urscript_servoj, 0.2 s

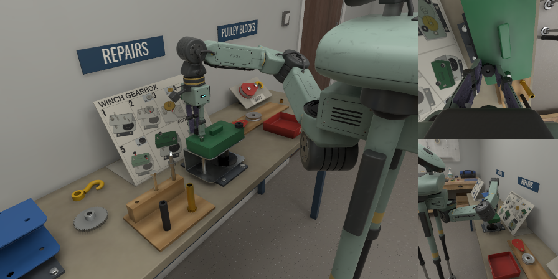R joints 51 107 -66 115 -64 104 -7, 610 70 162, 0 -1 -100, -98 21 0, 27. Torso joints 571. Base. Camera 36 610 536, 62 -63 -47, -73 -68 -5
servoj([0.8937, 1.8702, -1.1488, 2.0057, -1.1152, 1.8100, -0.1284])
rq_move(198)
set_torso([0.571])
set_base([0.000, 0.000, 0.0000])

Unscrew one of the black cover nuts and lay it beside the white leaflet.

servoj([0.8889, 1.8539, -1.1409, 2.0088, -1.1244, 1.8170, -0.5839])
rq_move(206)
set_torso([0.572])
set_base([0.000, 0.000, 0.0001])
